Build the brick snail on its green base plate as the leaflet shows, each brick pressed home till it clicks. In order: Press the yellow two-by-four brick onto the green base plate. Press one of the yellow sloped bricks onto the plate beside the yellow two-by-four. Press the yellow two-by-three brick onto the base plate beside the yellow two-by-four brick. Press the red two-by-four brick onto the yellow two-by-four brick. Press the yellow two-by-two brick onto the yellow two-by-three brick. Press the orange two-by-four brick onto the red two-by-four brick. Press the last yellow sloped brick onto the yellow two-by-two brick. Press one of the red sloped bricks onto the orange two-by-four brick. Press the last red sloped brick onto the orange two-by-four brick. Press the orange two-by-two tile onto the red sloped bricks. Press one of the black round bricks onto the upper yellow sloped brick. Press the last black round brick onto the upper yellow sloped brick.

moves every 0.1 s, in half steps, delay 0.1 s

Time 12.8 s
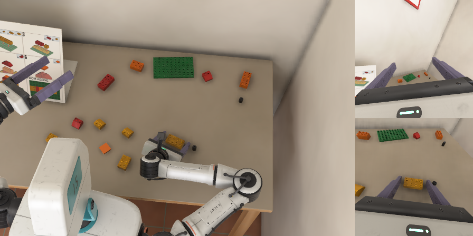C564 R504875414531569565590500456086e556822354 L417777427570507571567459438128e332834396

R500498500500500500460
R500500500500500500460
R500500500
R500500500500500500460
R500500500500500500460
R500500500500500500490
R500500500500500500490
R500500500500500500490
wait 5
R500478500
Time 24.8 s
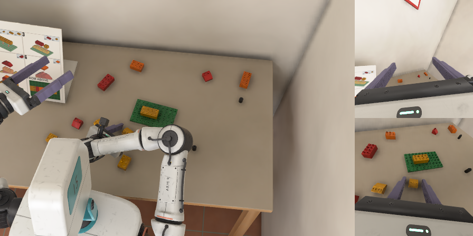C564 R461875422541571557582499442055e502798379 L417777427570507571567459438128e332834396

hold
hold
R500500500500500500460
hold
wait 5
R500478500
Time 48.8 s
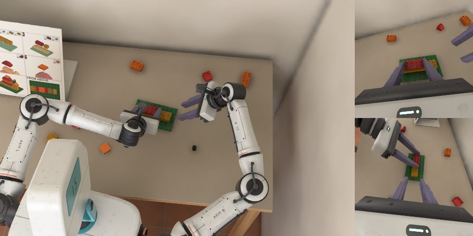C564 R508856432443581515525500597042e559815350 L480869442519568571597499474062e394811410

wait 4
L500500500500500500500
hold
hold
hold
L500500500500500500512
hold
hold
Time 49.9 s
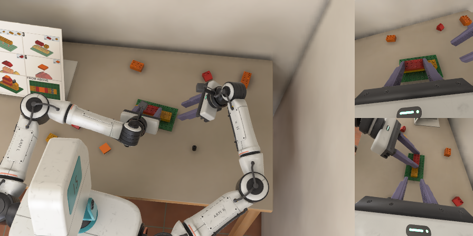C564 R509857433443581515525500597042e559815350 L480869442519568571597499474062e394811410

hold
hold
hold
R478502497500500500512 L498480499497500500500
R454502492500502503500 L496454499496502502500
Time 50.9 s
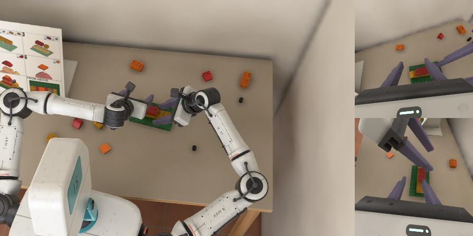C564 R484857429441579518529500596054e558816350 L469848448524570567594499467074e382803410

R382500480501506506500 L400442554499518502500e379492480
R381500481502506504500 L400444554497518500500e389494473
R379500480503506507500 L403444553497518500500
R379502480503506507500 L406448553499518502500
R382500480501504506500 L415450547499516502500
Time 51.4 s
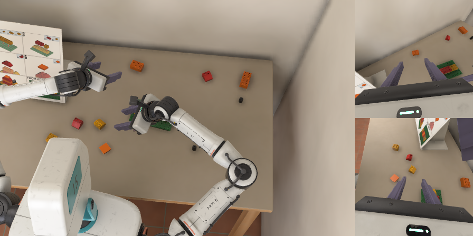C564 R451857423439576523535500594054e551812359 L442833463534571561588499452074e350801404

R382500480502504504500 L433462536500512500500
R381500481504506505500 L453474525500508500500
R381500481503506507500 L475488514
R382502480501506506500
R381500481502506504500
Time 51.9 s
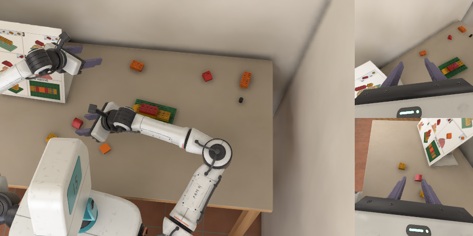C564 R418858418437573527539500592054e533806372 L429825470540572557583499444074e339803399

R381502481504506505500
R394510483504506505500e409486524
R412520486501506506500e421496517
R446532493e450508511
R480536500
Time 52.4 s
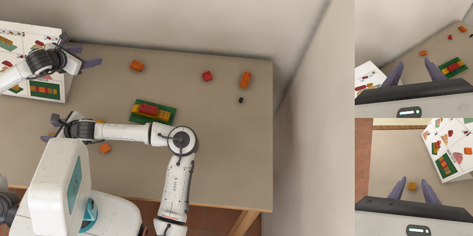C564 R390861413436570530543501590054e508802380 L429825470539572558583499444074e340803399

R499524502
R502508501
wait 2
L500500500
hold
R502512501
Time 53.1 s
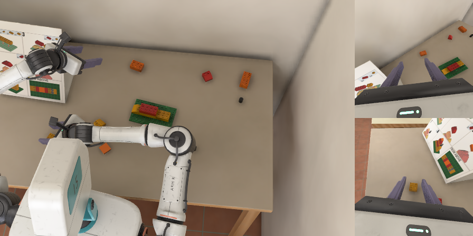C564 R389865413436570531544501590054e506804381 L429825470539572558583499445074e340803399

R502532504
R504544505
R503544502
R502532501500502500500
hold
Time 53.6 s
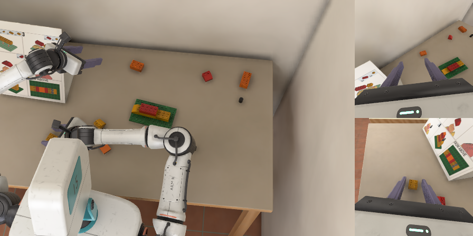C564 R390873414436570531544500590054e506809382 L429825470539572558583499445074e340803399

hold
R500500500
R500500500500500500460
R500500500500500500460
R500500500500500500460
hold
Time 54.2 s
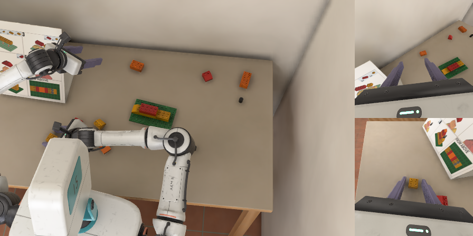C564 R390875414436570531544500590049e505810382 L429825470539572558583499445074e340803399

R500500500500500500463
hold
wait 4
R500480500
R504456501e505466493
R519434504500498500500
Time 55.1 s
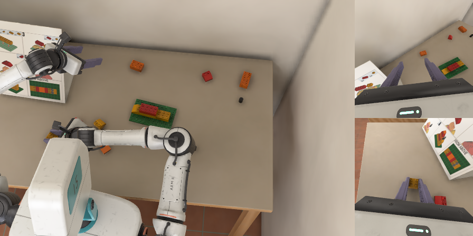C564 R390871414436570532545500590030e506807381 L429825470539572558583499444074e340803399

R541426507
R574448516500496500500
R603476524500494500500
R616490526500492500500
R616494526498492499500
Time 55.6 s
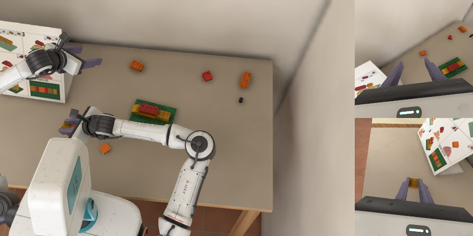C564 R409859418435570530541500591030e521803377 L429825470539572558583499444074e339803399

R616496526498494499500
R618498528498494499500
R618496528500492500500
R616496526500492500500
R616496526498494499500
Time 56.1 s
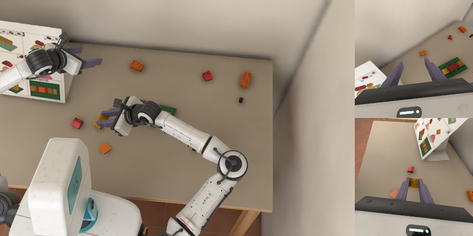C564 R441857425433570525535500594030e544813365 L429825470539572558583499444074e339803399

R616494526498494499500
R616494526500494500500e532510466
R618496528500494500500 Le498498499
R618494528501494498500
R613498527501492498500
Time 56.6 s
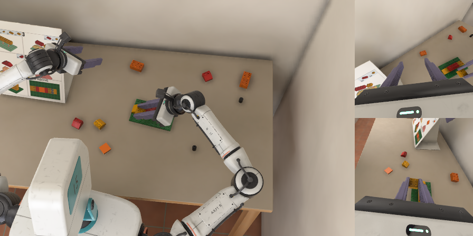C564 R476855433431570521529500596030e557818353 L429825470539572558583499444074e339803399

R597522523
R575542519498496499500
R542552510
R515546503
R502528501
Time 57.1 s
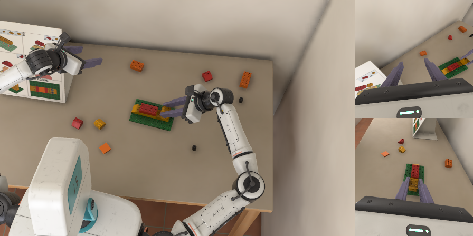C564 R493865437431570518526501597030e557824352 L429825470539572558583499445074e339803399

hold
hold
hold
R497502500
R495504504
R497508505502500501500
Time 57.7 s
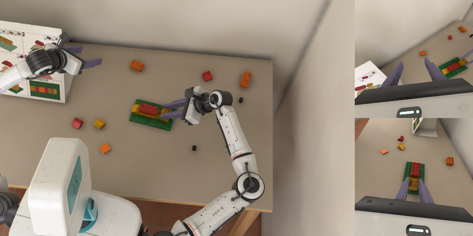C564 R492866437431570518526501597030e557824352 L429825470539572558583499445074e339803399

hold
R500506500500500500500
R501510498
R501512498
R501514498500500497500
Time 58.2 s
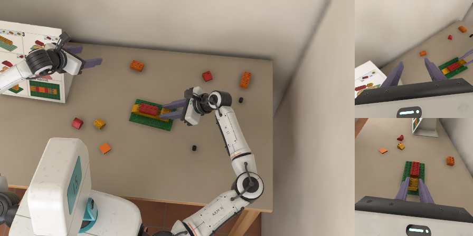C564 R492868437431570518526500597030e557825352 L429825470539572558583499445074e339803399

R501520498
R503522500
R503524500
R503528500
R502502501500500500500
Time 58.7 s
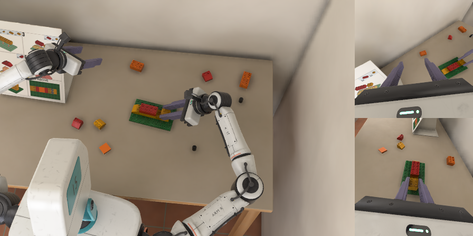C564 R492869437431570518526500597030e557826352 L429825470539572558583499445074e339803399

hold
hold
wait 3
R500502500500500500512
R501502498498500499500
hold
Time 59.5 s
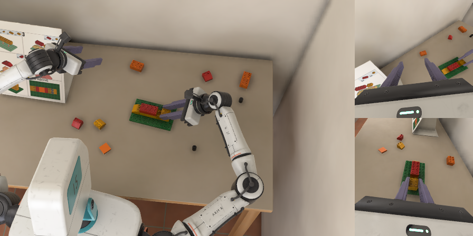C564 R492869438431570518526500597030e557826352 L429825470539572558583499445074e339803399

hold
hold
hold
hold
hold
R500478500
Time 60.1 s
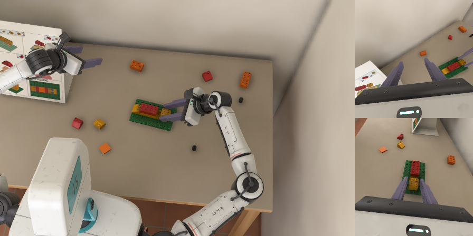C564 R492869437431570518526501597042e557825352 L429825470539572558583499445074e339803399

R502456501500502500512
R515436510500510500500
R534430524500522500500
R563452543503540500500
R586484554503552500500
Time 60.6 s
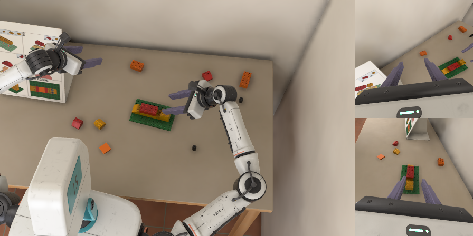C564 R497855441434570526537500593054e558820352 L429825470539572558583499445074e339803399

R597502560502558501500
R599504561502560501500
R601504558502562501500e513488478
R601504558503562500500e508480486
R603504556503560500500
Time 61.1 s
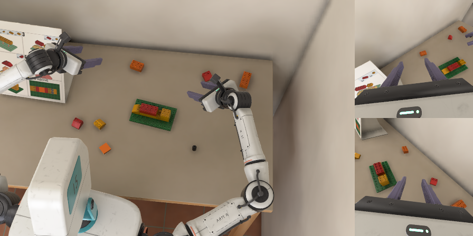C564 R527855458461569560584500555054e563817344 L429825470539572558583499445074e339803399

R603504556503560500500
R604504554501560498500
R602504553501560498500
R605504553503562500500
R603506549503560500500
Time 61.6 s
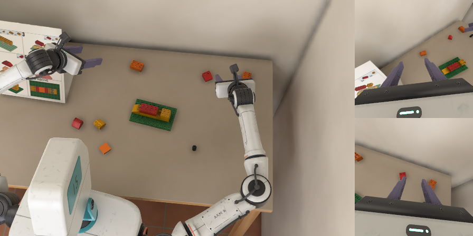C564 R552856471495569572600500507054e561813347 L429825470539572558583499445074e339803399

R593514545501556498500
R579524537501548498500
R547536521501528498500
R520542507500512497500
R503528502
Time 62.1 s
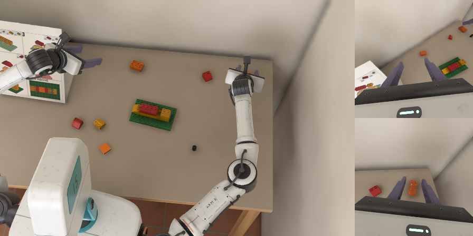C564 R572862480523568570595500469054e552814358 L429825470539572558583499445074e339803399

hold
hold
hold
R501522498
R503542500502500501500
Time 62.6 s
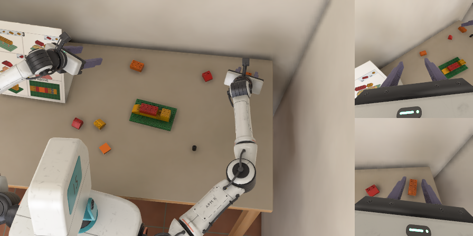C564 R572865481524568569595499468054e551815359 L429825470539572558583499445074e339803399

R503550500
R502542501
R500524500
hold
R500500500
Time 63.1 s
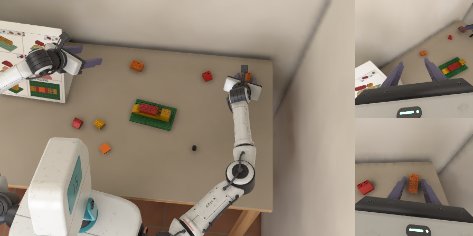C564 R572875480524568570595500468054e551820359 L429825470539572558583499445074e339803399

R500500500500500500460
R499500502500500500460
R500500500500500500460
R500500500
R500500500500500500460
R500500500500500500469
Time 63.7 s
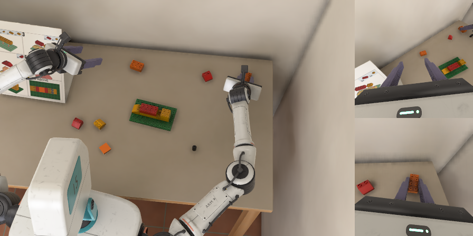C564 R572875480524568570595500468031e551820359 L429825470539572558583499445074e339803399

hold
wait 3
R500478500
R496454499500498500500
R479430492500488500500
R454424485500478500500e521460471
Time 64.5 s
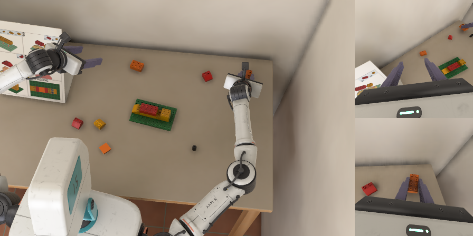C564 R571869480523567570595500469030e552818358 L429825470539572558583499445074e339803399

R419444472499462502500
R389470463499446502500
R377486456500438500500
R372488453500436500500
R371488450499436502500
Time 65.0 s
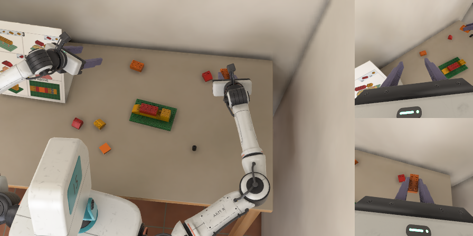C564 R542857470488567573598499518030e561814346 L429825470539572558583499444074e339803399

R371490450499438502500
R371490450499438502500
R374490447499436502500
R375488445499436502500
R375488445499436502500
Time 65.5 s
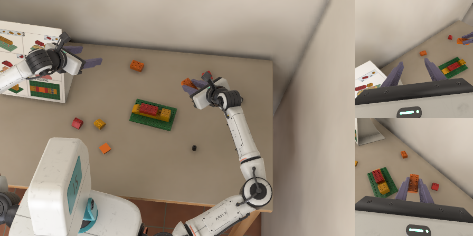C564 R512854457453567557576499564030e561817346 L429825470539572558583499445074e339803399

R375488445500436500500e472498539
R380492444500438500500e465500549
R397512451500448500500e466512544
R420538460499460502500
R455550477499476502500
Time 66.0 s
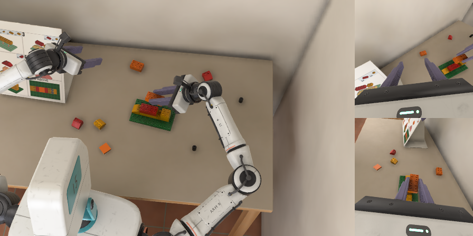C564 R481854443431568525532499595030e554818356 L429825470539572558583499445074e339802399

R483542493
R497526498
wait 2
R502500501
R502502501
R502504501
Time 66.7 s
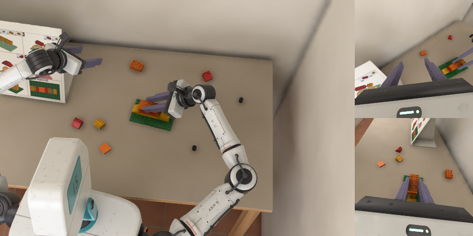C564 R477861441429567519526500597030e552823358 L429825470539572558583499445074e339803399

R502506501
R500508500
R500506500
R501508498
R503510500
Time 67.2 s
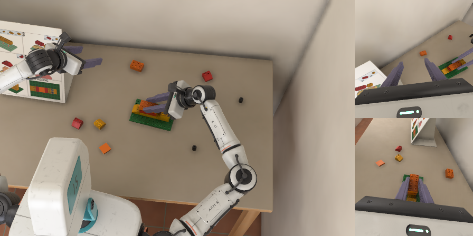C564 R477863441429567519526500597030e552824358 L429825470539572558583499445074e339803399

R500512500
R502518501500500497500
R503522500498500496500
R503526500
R503532500
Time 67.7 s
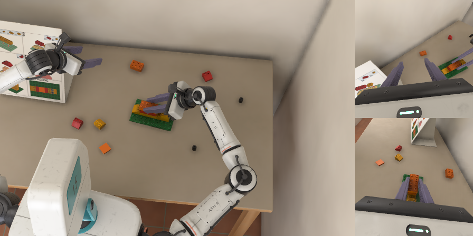C564 R477863441429567520526499597030e552824358 L429825470539572558583499445074e339803399

R503536500
R503540500496500495500
R503542500
R503546500497500493500
R503552500496500492500
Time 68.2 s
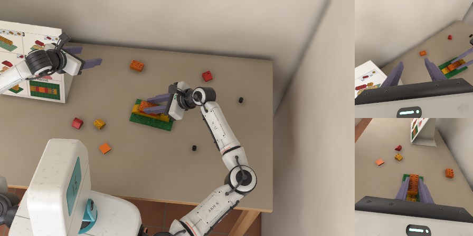C564 R477864441428567520526499597030e552825358 L429825469539571558583499445074e339803399

R500504503500500500500
R502504501498500499500
hold
hold
hold
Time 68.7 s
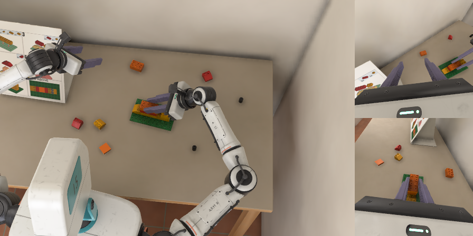C564 R477864442428567520526499597030e552825358 L429825470539572558583499445074e339803399

hold
R498504499498500499512
R500504497497500498500
hold
hold
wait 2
